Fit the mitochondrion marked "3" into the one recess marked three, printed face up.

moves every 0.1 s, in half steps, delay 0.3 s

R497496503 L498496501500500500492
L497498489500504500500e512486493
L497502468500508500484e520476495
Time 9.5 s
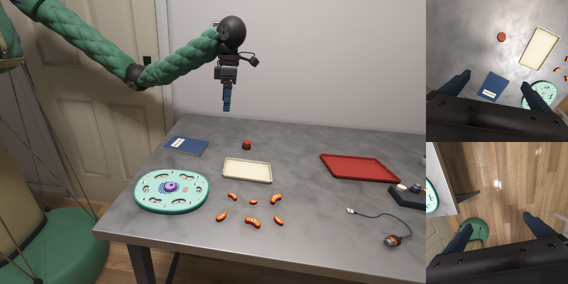C528 R444535261500600500497500400110e341415222 L513550414500600500497500400110e415542479

L495504443500514500500e532460497
L495508420500520500492e543444494
L497506409500522500500e543442477
R497494503 L494512406498522500492e530462445
L493514402498524500500e520476425
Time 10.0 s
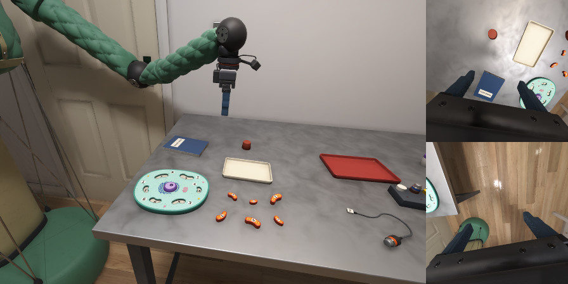C528 R444535261500600500497500400110e340415222 L513552401500600501487501401086e421535480

L493514404498524500492e515480419
L492516399498524500500e514478415
R496496501 L493518404498524500491
L493520404498524500500
L494522406500524500492
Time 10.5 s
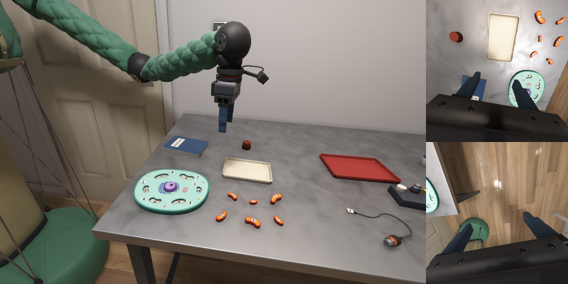C528 R444535261500600500497500400110e340415222 L511557373500600500464500407062e425529465

L494522408500522498500
L494528406499524498500
L494534408498524500500
L493540410498524500500
L494542422499522498500
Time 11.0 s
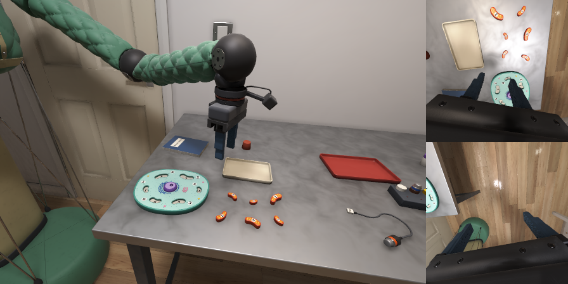C528 R444535261500600500497500400110e341414223 L510564350500600500446500416053e426524444

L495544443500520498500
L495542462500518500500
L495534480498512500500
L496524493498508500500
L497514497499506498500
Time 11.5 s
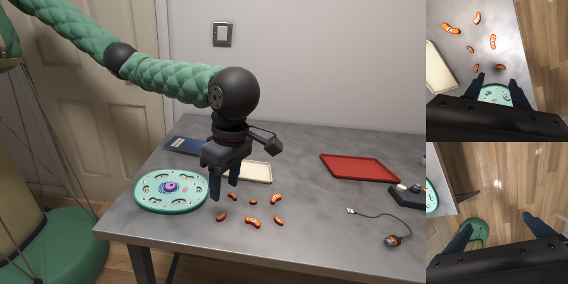C528 R444535261500600500497500400110e341414223 L509578330499600501430500429053e423518425

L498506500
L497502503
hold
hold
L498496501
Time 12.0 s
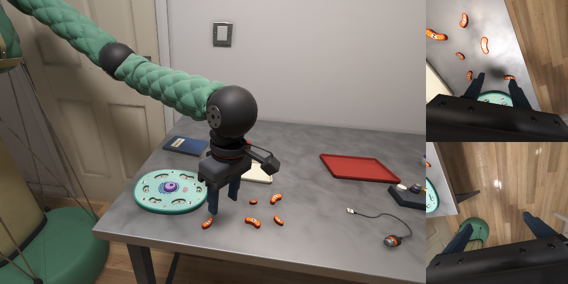C528 R444534261500600500497500400110e341414223 L509581329500600500427500431053e422519423

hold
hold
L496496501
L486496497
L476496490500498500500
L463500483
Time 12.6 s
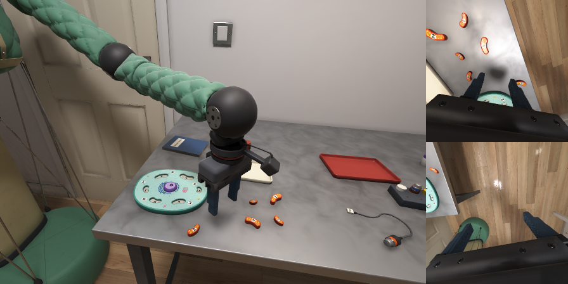C528 R444535261500600500497500400110e341414223 L509582329500600500428500431053e422519423

L455502475500496502500e490498473
L451506472
L456510477500496500500
L462518480
R498496501 L472524487500498500500
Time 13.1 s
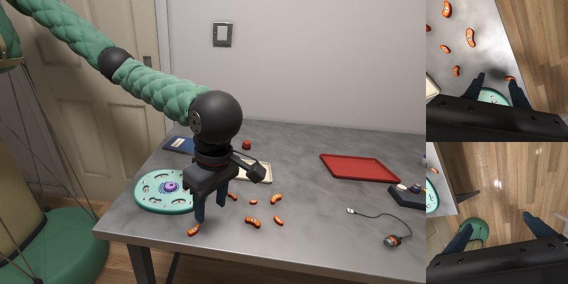C528 R444535261500600500497500400110e341414223 L498583323500600500429500429053e420523423

L483526492
L492524500
L495514503
L497506503
L498500501
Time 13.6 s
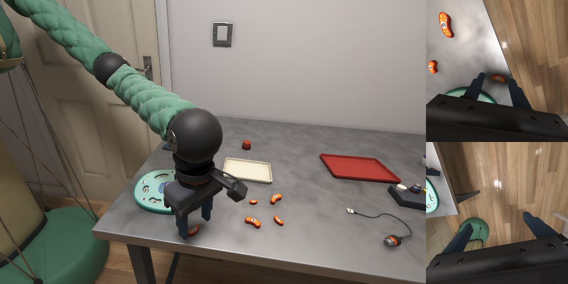C528 R444535261500600500497500400110e341414223 L494590320500600500430500428053e416527421

hold
hold
L498494501500500500460
L498494501500500500460
L498496501500500500460
L498496501500500500464
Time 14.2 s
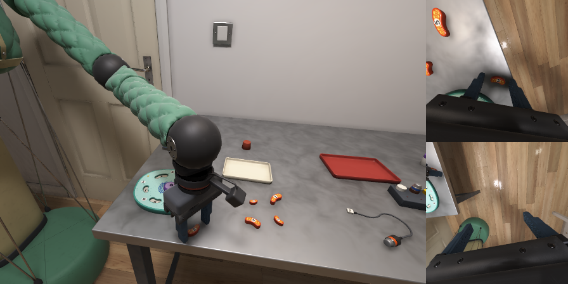C528 R444535261500600500497500400110e341414223 L494591320499600500430500428047e416527421

hold
hold
L497496503
hold
hold
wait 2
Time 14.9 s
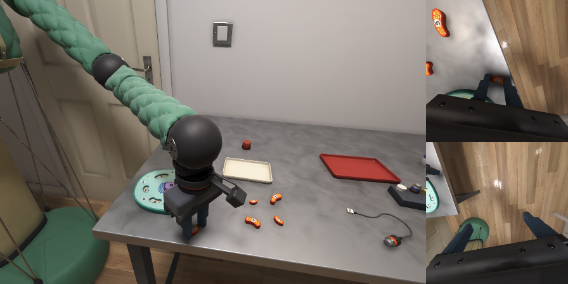C528 R444535261500600500497500400110e341414223 L494591320499600501430500428031e416527421

hold
L498492501
L498486501
L497478503498494500500
L497472505498488500500
L494472507500478500500
L494472509500468500500
L493474511500456500500
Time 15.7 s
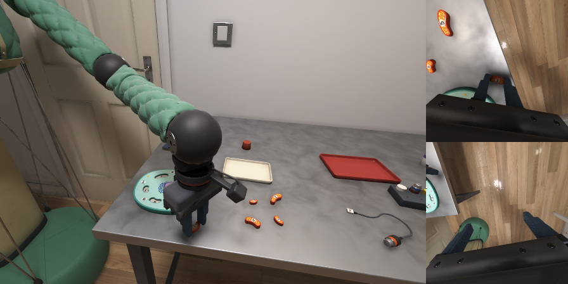C528 R444535261500600500497500400110e341414223 L493587320500600500435500424031e416527422

L491474510500448500500
L491476512500438500500
L488478516500432500500
L488478516500430500500e490504489
L488480518502430500500e491504487
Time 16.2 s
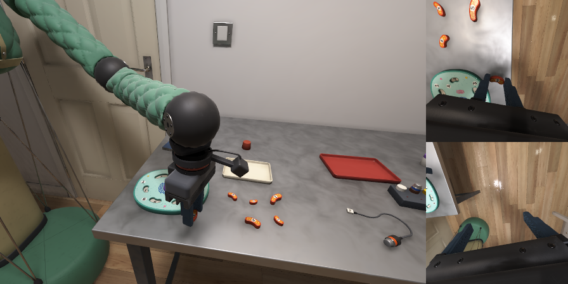C528 R444535261500600500497500400110e341414223 L492582322500600500470500405031e415531424

L488482518502430500500e488506489
R496496501 L487484519500430500500e500504502
L485486519500430500500e499502504
L487486521500430500500e501502506
L485490521500430500500e501502506
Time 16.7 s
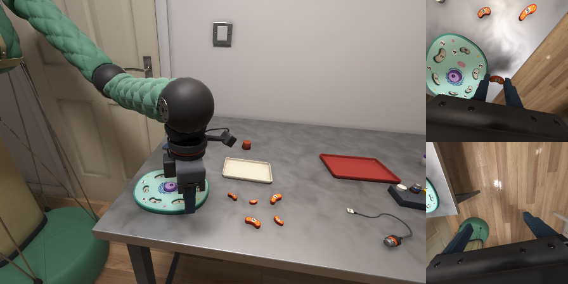C528 R444535261500600500497500400110e341414223 L489577327500600500540500408031e412536427

L486490523500430500500e497506503
L485492521500432500500e499502506
L484494523500430500500e495506505
L484496523500430500500e485516494
L483500520500430500500e475522486
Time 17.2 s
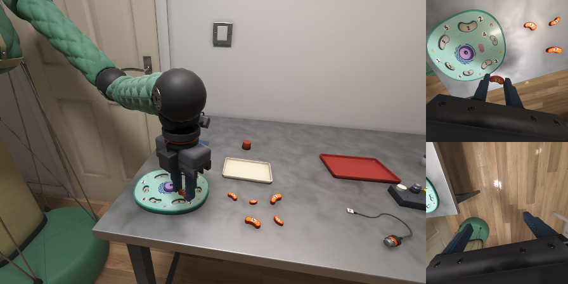C528 R444534261500600500497500400110e341414223 L486575332500600500587500451031e410540432

L485500519502436500500
L488500516502444499500
L491504512500454498500
L496504509500466500500
L496502507500478500500
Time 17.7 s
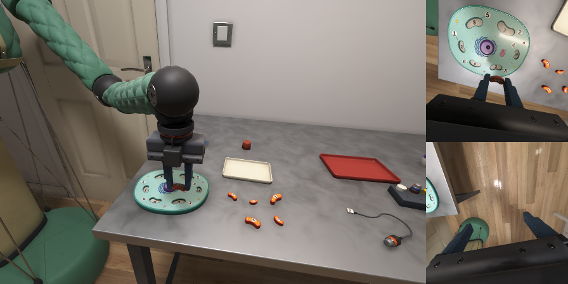C528 R444535261500600500497500400110e341414223 L483576337500600500600500507031e404547433

L497500503500488500500
L498498501500494498500
hold
hold
hold
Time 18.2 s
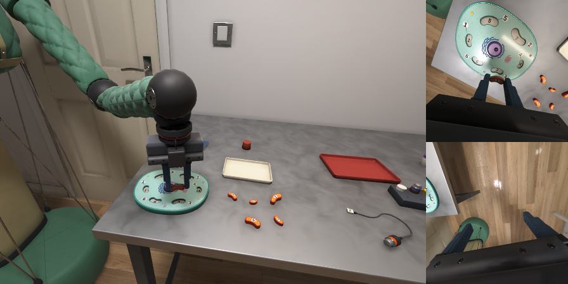C528 R444535261500600500497500400110e341414223 L482577338500600501597500523031e401550431

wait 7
L497494503
hold
L497494503
hold
hold
L497504503
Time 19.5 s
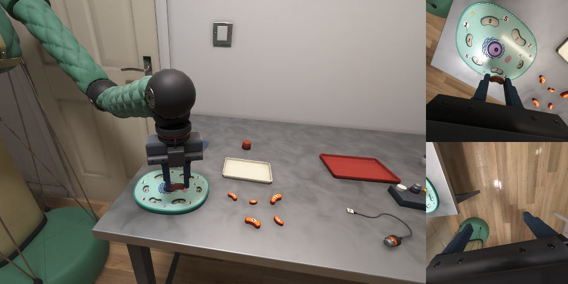C528 R444535261500600500497500400110e341414223 L482577338501600501597499523031e400550431

L497510503498500501500
L497518503
L498524501496502499500
L498526501e502498499
L500526502
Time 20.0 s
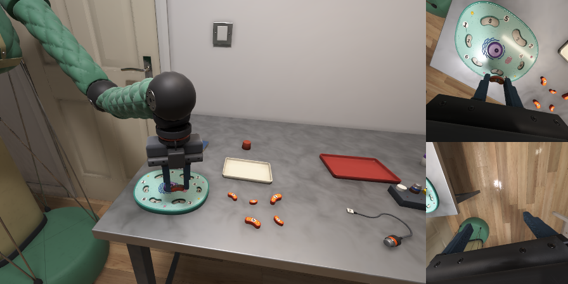C528 R444535261500600500497500400110e341414223 L482580338500600500597500522031e400551432

L499518504498500500500
L498514501
L498508501
L498506501
L499506504
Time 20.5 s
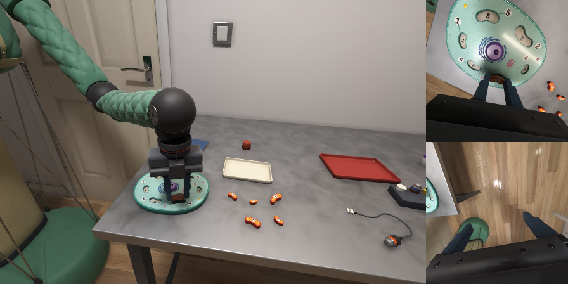C528 R444535261500600500497500400110e341414223 L482586338500600498598500522031e398553433

L499504504
L498504501
L498504501
L498502501
hold
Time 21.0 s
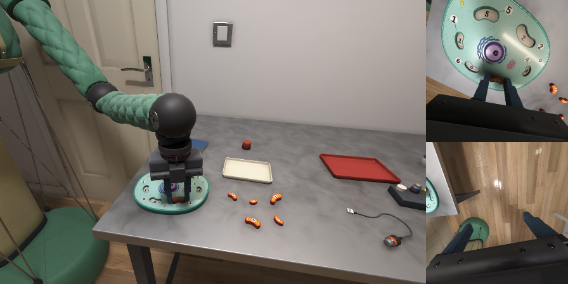C528 R444535261500600500497500400110e341414223 L482588338500600498598500522031e398553433

hold
L498500501500500500510
L498498501500500500512
hold
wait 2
L497492503
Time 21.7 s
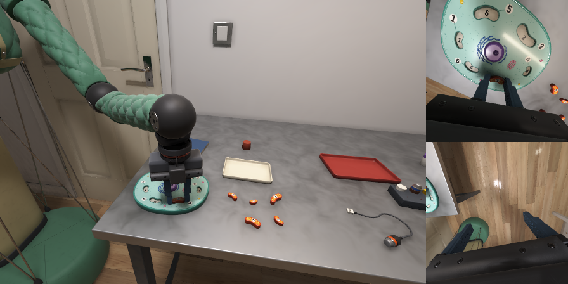C528 R444535261500600500497500400110e341414223 L482589338500600498598500522043e398553433

L497482503
L498470501500500500517
L500454502
L500438502500500500517e521476489
L500420502e526472488
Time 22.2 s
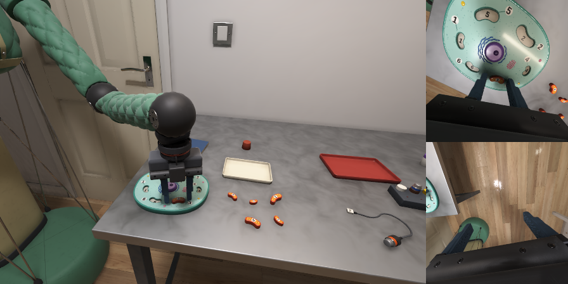C528 R444534261500600500497500400110e341414223 L482586338500600498598500522046e398553433

L498414501e526470486
L496432501
L498460501
L498482501
hold
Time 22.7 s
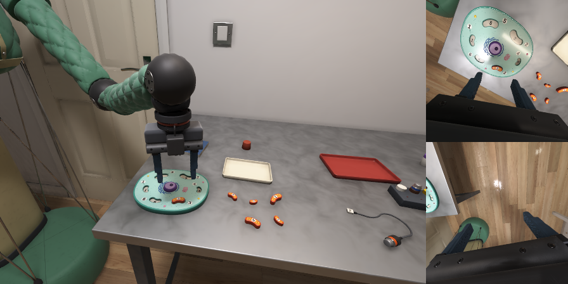C528 R444534261500600500497500400110e341414223 L482568338500600498598500522063e402549432

hold
hold
hold
hold
hold
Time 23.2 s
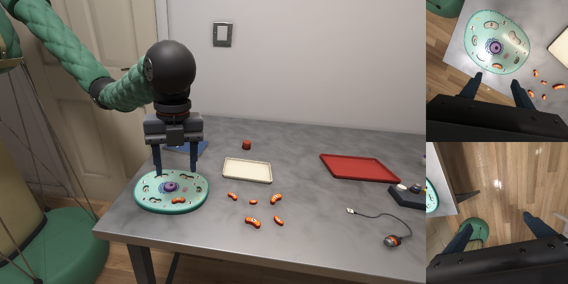C528 R444535261500600500497500400110e341414223 L482566338500600498598500522063e403548432

hold
hold
hold
hold
hold
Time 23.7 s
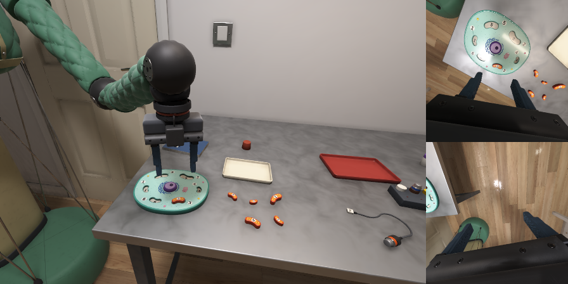C528 R444535261500600500497500400110e341414223 L482566338500600498598500522063e403548432

done
